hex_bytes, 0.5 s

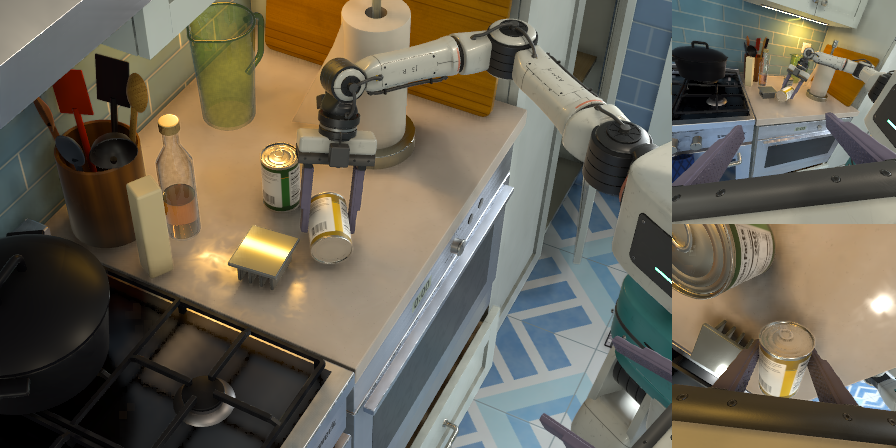R -20 1349 1374, -10 93 -35, 98 15 10, 70. L 314 1141 869, -56 28 78, 71 -33 63, 128. Camera 1399, 0 70 71, 100 0 0

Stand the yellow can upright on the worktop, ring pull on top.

7668476DE9219443DA88A800800800800800800000
